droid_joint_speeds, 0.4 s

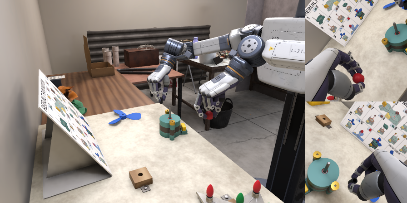R joints 64 52 -61 109 59 -68 42, 579 -181 131, -1 13 -99, 97 25 2, 3, tips 15 33 124, 16 56 125, 6 45 63, -10 41 57, -22 41 51. L joints 94 42 -92 116 62 -67 58, 532 78 162, 0 0 -100, -92 39 0, 17, tips 15 -31 124, 24 -63 125, 6 -63 125, -10 -43 56, -22 -42 51. Torso joints 662. Base. Camera 942 578 462, -36 -85 -38, -92 40 -2

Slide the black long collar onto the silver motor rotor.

[0.13, -0.33, -0.03, 0.00, -0.13, -0.25, 0.25, 1.00, 0.000, 0.000, 0.000, 0.000, 0.000, 0.000, 0.000, 0.000, 0.000, -0.002, 0.002, -0.002, 0.000, 0.000, 0.000, 0.00, -0.01, 0.00, 0.00, 0.00, 0.00, 0.00, 0.98, 0.000, 0.000, 0.000, 0.000, 0.000, 0.000, 0.000, 0.000, 0.000, 0.000, 0.000, 0.000, 0.000, 0.000, 0.000, 0.000, 0.000, 0.000, 0.000]
